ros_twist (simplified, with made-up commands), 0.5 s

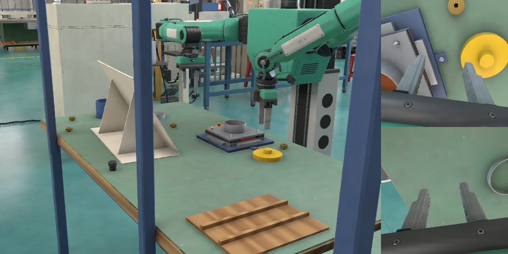R 445 -140 921, 1 0 -100, 99 -12 1, 42. L 422 341 873, -1 -1 -100, 36 93 -1, 52. Base. Camera 1299 1453 1262, -45 -85 -28, -88 47 1

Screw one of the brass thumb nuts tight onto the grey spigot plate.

right_twist: {linear: {x: -0.001, y: 0.000, z: 0.001}, angular: {x: 0.00, y: 0.00, z: 0.00}}
right_gripper: {position: 0.042}
left_twist: {linear: {x: -0.001, y: 0.000, z: 0.000}, angular: {x: 0.00, y: 0.00, z: 0.00}}
left_gripper: {position: 0.052}
cmd_vel: {linear: {x: 0.148, y: -0.131}, angular: {z: 0.546}}
